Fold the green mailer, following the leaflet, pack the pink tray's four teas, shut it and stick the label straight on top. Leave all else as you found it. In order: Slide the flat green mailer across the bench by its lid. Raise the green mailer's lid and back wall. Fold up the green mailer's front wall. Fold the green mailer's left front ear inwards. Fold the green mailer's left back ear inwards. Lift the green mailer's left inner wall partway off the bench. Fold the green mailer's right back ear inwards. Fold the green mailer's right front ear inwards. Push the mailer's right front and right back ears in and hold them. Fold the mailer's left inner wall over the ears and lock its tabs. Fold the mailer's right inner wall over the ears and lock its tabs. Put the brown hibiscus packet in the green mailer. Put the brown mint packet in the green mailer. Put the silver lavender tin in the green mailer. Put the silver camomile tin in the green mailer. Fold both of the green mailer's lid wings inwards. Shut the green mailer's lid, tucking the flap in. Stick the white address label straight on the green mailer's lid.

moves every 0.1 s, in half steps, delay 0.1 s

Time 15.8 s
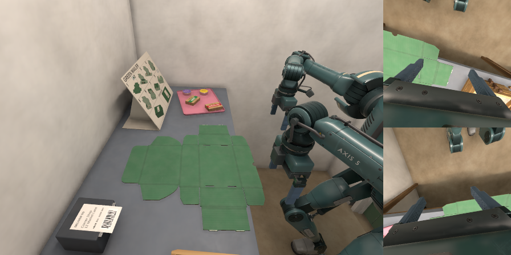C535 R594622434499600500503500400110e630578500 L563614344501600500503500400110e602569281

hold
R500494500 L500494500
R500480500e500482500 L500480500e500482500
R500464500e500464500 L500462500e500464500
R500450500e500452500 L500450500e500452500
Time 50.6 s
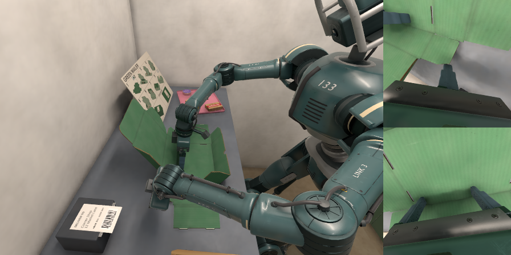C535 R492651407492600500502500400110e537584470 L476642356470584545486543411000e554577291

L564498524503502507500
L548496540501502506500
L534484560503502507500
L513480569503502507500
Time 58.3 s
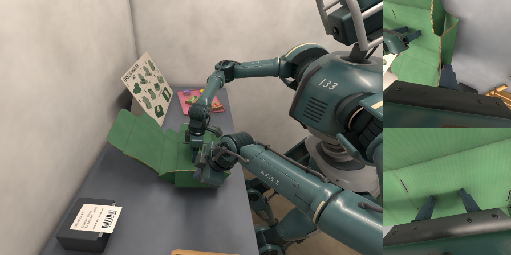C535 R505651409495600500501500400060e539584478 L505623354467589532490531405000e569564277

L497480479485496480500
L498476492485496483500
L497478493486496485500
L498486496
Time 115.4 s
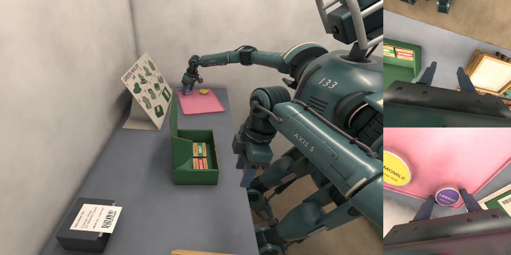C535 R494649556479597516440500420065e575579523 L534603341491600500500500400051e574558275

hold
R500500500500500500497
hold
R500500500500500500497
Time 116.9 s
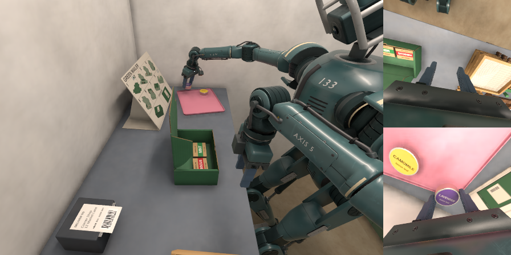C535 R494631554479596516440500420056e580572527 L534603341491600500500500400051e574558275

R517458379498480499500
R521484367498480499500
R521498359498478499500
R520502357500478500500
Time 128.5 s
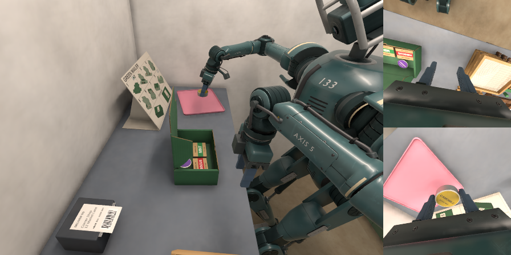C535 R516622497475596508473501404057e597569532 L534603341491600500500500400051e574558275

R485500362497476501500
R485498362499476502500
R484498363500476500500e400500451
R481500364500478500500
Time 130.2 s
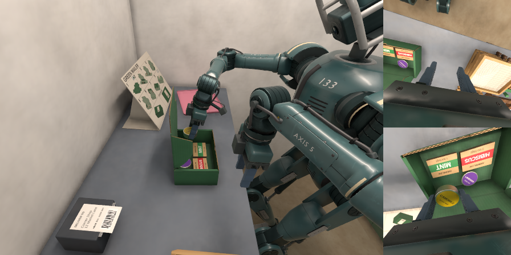C535 R501625416474597500501500400057e541573487 L534603341491600500500500400051e574558275

R486554500
R480574501
R477584501
R479582503
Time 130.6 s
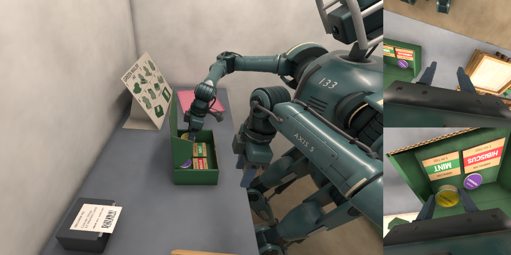C535 R498638416475597500501500400057e541580485 L534603341491600500500500400051e574558275

R484564502
R491542499499500502509
R494518498
R497506501500500500500
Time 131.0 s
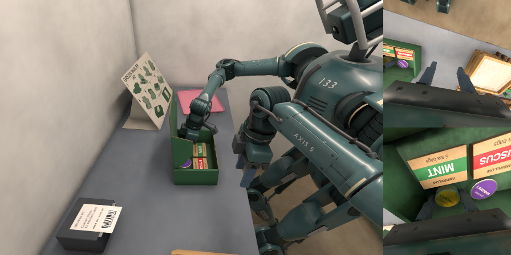C535 R495649416474597500501500400065e541585484 L534603341491600500500500400051e574558275

hold
R502496501
R504486501
R507472500
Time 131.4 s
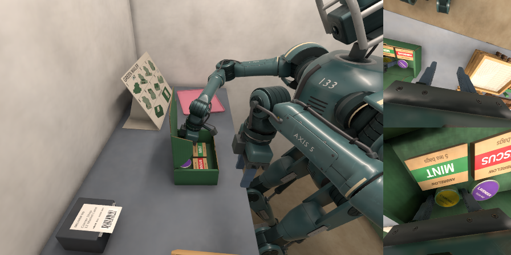C535 R495650416474597500501500400066e541585484 L534603341491600500500500400051e574558275

R513448499
R520426499
R527412504
R531412511498506499500
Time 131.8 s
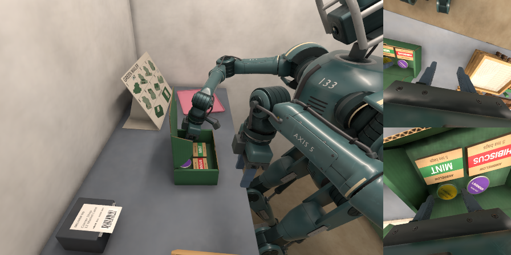C535 R497640416474597500501500400066e541580486 L534603341491600500500500400051e574558275

R538420526495526494500
R547432542493546488497
R552446555491556484500
R555456562490558486497
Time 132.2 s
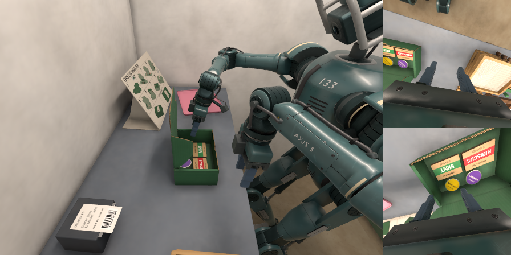C535 R505623421478597501484497401063e543573492 L534603341491600500500500400051e574558275

R555464564490556486500
R552468562492552487497
R541476547493540488500
R526486530496526492497
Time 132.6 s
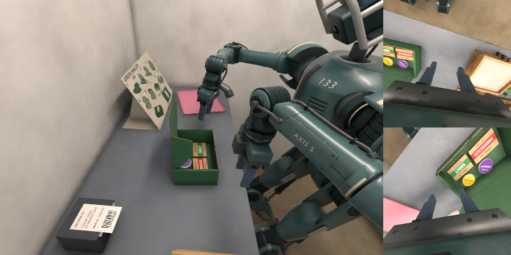C535 R516615434487599501447494415057e551570504 L534603341491600500500500400051e574558275

R511494515498514496500
R504498505501504498497
R500500500501500498500
hold
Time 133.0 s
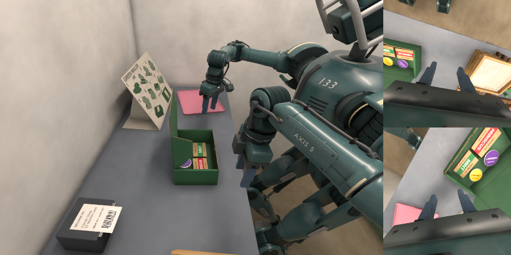C535 R519613438491600500437494423051e554570507 L534603341491600500500500400051e574558275

B499500500
R500500500 B494495500
B485487500
B478480500
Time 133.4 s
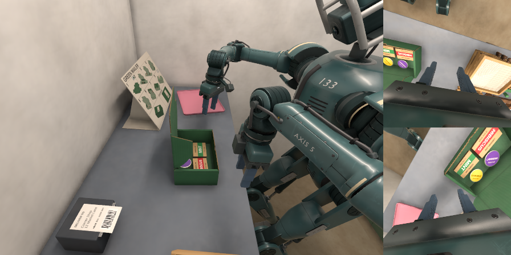C535 R520613438492600500437495423051e554570508 L534604341491600500500500400051e575558275

B476478500
B481483501
L498502499
hold
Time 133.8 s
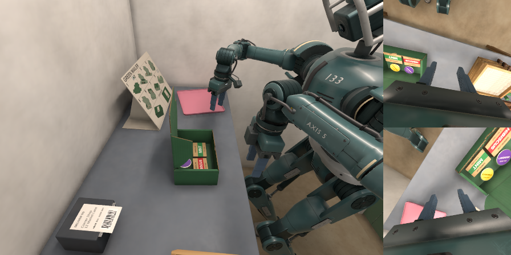C535 R530612447491600500437494423051e564570516 L544603350491600500500500400051e584558284

hold
hold
hold
hold
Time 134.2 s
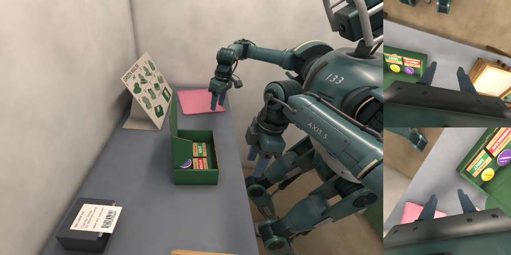C535 R529613446492600500437495423051e563570516 L544603349491600500500500400051e584558284

hold
R489496505497506498500 L488498507
R474492509490516493500 L474494514501500503500
R453488516482528488500 L457490524499500504500
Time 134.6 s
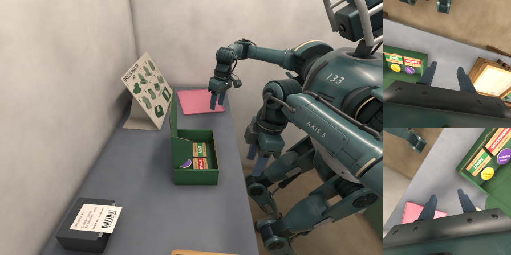C535 R527612447494600498433494426051e563570516 L541603350491600500500500400051e582558285

R435484521476540486500 L445488531499500504500
R424480526472546484500 L431484538500498507500
R419478527469550481500 L420482542502498508500
R417478526470550480500 L415480546500498510500
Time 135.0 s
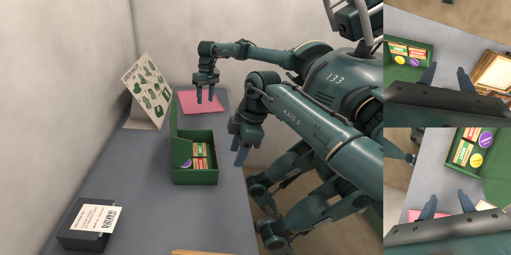C535 R512608452502598479413492452051e563571516 L528600357486599500501500400051e572556293

R417478526470550480500 L413482550499500509500e446484558
R417478523471550483500 L416484552499500509500e450480563
R418480517471548483500 L422486554500500507500
R424486491477538487500 L432490550501498506500
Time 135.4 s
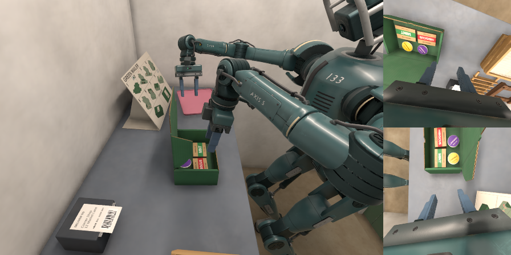C535 R497604456505591460402498482051e560571512 L512597367482598499501499400051e563553302

R435492468484528492500 L442492545501500506500
R454496461 L458496537
R472498474 L474498528501500503500
R487500487500500500500 L487500515
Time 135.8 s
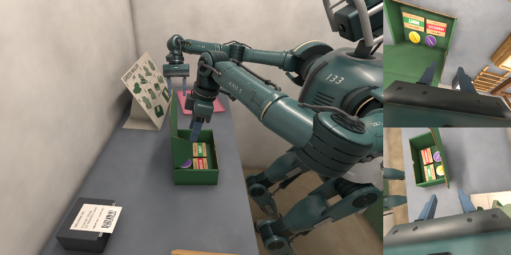C535 R485602450504587450400503498051e553571501 L501596376479598499502500400051e555552315

R496500495 L495500507
hold
R500500500
R500502500500500500497 L501502498
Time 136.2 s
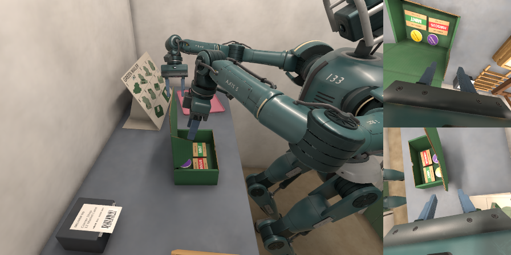C535 R484602449504586450400503498051e553570500 L500596377479598500502500400051e555552316

R500510493 L498510499
R500520486500502500495 L494522498500500500495
R502538472 L488542499
R502548465500502500495 L486554500500500500495
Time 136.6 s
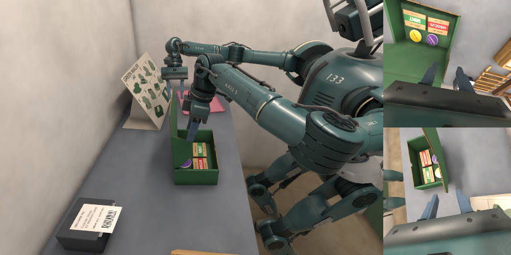C535 R484606447503587450400503499043e552573500 L499600377479598500502500400046e554554316

R504544466 L487550501
R503530478500500500495 L491534499500500500495
R501514491 L496516499
R499504497500500500495 L500504500500500500495
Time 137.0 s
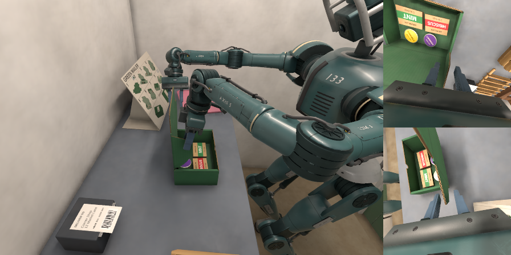C535 R485613441503587450400504499033e552576498 L497608376479598499502500400036e553558316

Le500494500
R500500500500500500495 L500500500500500500495
hold
R500500500500500500495 L500500500500500500495
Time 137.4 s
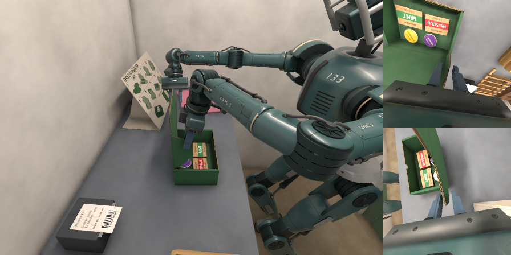C535 R485613441503587450400504499023e552576498 L497608376479598499502500400026e553558316

hold
R500498500500500500495 L500498500500500500495
L500500500
R500500500500500500496 L500500500500500500495
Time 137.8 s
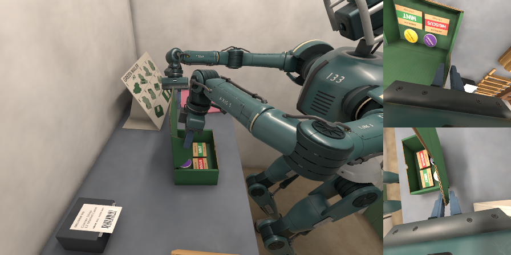C535 R485613441503587450400504499013e552576498 L497608376479598499502500400016e553558316

R500500500
R500500500500500500497 L500500500500500500497
hold
L500500500500500500497
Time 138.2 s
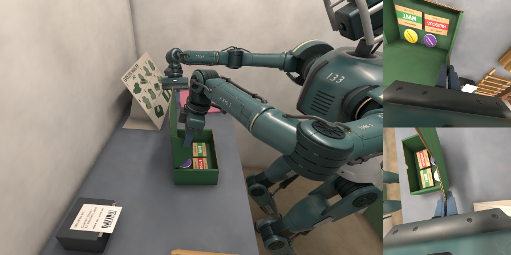C535 R485613441503586450400504499002e552576498 L497608376479598499502500400005e553558316

hold
R500500500500500500497
hold
R500500500500504500500
